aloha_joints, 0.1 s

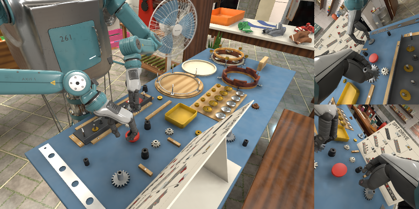R joints 80 41 -96 101 50 -47 45, 524 -125 103, 0 0 -100, 87 50 0, 22, tips 15 28 125, 23 65 125, 7 65 126. L joints 43 24 -59 116 27 -79 32, 425 20 102, 0 0 -100, -80 59 0, 9, tips 15 -36 124, 24 -60 125, 7 -60 125. Torso joints 356. Base. Camera 885 -393 560, -50 62 -60, 77 64 1
[0.745, 0.413, -1.028, 2.016, 0.473, -1.379, 0.556, 0.09, 0.015, -0.036, 0.124, 0.024, -0.060, 0.125, 0.007, -0.060, 0.125, 1.398, 0.712, -1.672, 1.757, 0.868, -0.825, 0.787, 0.23, 0.015, 0.028, 0.125, 0.023, 0.065, 0.125, 0.007, 0.065, 0.126, 0.356, 0.000, 0.000, 0.000]

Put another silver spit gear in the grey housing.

[0.703, 0.349, -1.104, 2.093, 0.389, -1.441, 0.598, 0.00, 0.016, -0.051, 0.119, 0.023, -0.053, 0.123, 0.006, -0.052, 0.122, 1.410, 0.747, -1.682, 1.607, 1.024, -0.715, 0.575, 0.23, 0.015, 0.028, 0.125, 0.023, 0.065, 0.125, 0.007, 0.066, 0.125, 0.356, 0.000, 0.000, 0.000]
